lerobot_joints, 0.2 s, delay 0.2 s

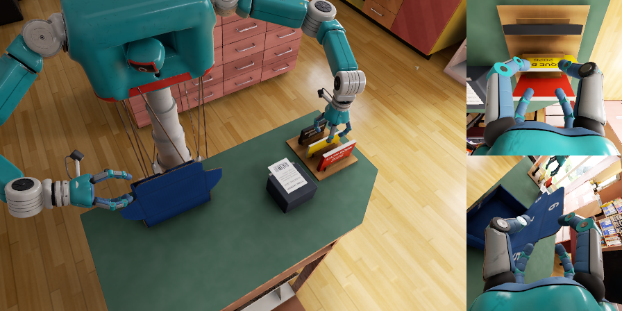R joints 38 60 -35 92 133 -59 12, 484 -204 232, 9 94 -33, 99 -7 10, 60, tips 0 -37 123, 36 0 123, 0 37 123, -36 0 123. L joints 48 70 -49 84 82 -85 -20, 481 467 115, 1 0 -100, -76 65 -1, 59, tips 0 37 123, 36 0 123, 0 -36 123, -36 0 123. Torso joints 560. Base. Camera 954 -132 918, -53 26 -81, 43 90 1
{"right_j1.pos": 37.7, "right_j2.pos": 59.7, "right_j3.pos": -34.7, "right_j4.pos": 92.4, "right_j5.pos": 133.1, "right_j6.pos": -58.7, "right_j7.pos": 12.1, "right_grip.pos": 48, "right_thumb_x.pos": 0.0, "right_thumb_y.pos": -36.7, "right_thumb_z.pos": 123.0, "right_index_x.pos": 36.5, "right_index_y.pos": 0.0, "right_index_z.pos": 123.2, "right_middle_x.pos": 0.0, "right_middle_y.pos": 36.9, "right_middle_z.pos": 123.1, "right_ring_x.pos": -36.4, "right_ring_y.pos": 0.0, "right_ring_z.pos": 123.4, "left_j1.pos": 48.0, "left_j2.pos": 70.4, "left_j3.pos": -49.4, "left_j4.pos": 83.7, "left_j5.pos": 81.9, "left_j6.pos": -84.9, "left_j7.pos": -19.9, "left_grip.pos": 47, "left_thumb_x.pos": 0.0, "left_thumb_y.pos": 36.7, "left_thumb_z.pos": 123.3, "left_index_x.pos": 36.5, "left_index_y.pos": 0.0, "left_index_z.pos": 122.8, "left_middle_x.pos": 0.0, "left_middle_y.pos": -36.1, "left_middle_z.pos": 122.9, "left_ring_x.pos": -36.4, "left_ring_y.pos": 0.0, "left_ring_z.pos": 123.0, "t1.pos": 560.3, "forward.pos": 0.0, "left.pos": 0.0, "turn_left.pos": 0.0}

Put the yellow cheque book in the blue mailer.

{"right_j1.pos": 37.7, "right_j2.pos": 59.7, "right_j3.pos": -34.7, "right_j4.pos": 92.4, "right_j5.pos": 133.1, "right_j6.pos": -58.7, "right_j7.pos": 12.1, "right_grip.pos": 48, "right_thumb_x.pos": 0.0, "right_thumb_y.pos": -36.9, "right_thumb_z.pos": 123.1, "right_index_x.pos": 36.8, "right_index_y.pos": 0.0, "right_index_z.pos": 123.3, "right_middle_x.pos": 0.0, "right_middle_y.pos": 37.7, "right_middle_z.pos": 123.3, "right_ring_x.pos": -36.9, "right_ring_y.pos": 0.0, "right_ring_z.pos": 123.7, "left_j1.pos": 45.4, "left_j2.pos": 67.1, "left_j3.pos": -50.7, "left_j4.pos": 80.7, "left_j5.pos": 79.1, "left_j6.pos": -81.0, "left_j7.pos": -20.7, "left_grip.pos": 34, "left_thumb_x.pos": 0.0, "left_thumb_y.pos": 27.6, "left_thumb_z.pos": 123.3, "left_index_x.pos": 29.7, "left_index_y.pos": 0.0, "left_index_z.pos": 122.8, "left_middle_x.pos": 0.0, "left_middle_y.pos": -28.2, "left_middle_z.pos": 122.9, "left_ring_x.pos": -27.9, "left_ring_y.pos": 0.0, "left_ring_z.pos": 123.0, "t1.pos": 560.3, "forward.pos": 0.2, "left.pos": 0.0, "turn_left.pos": 0.0}
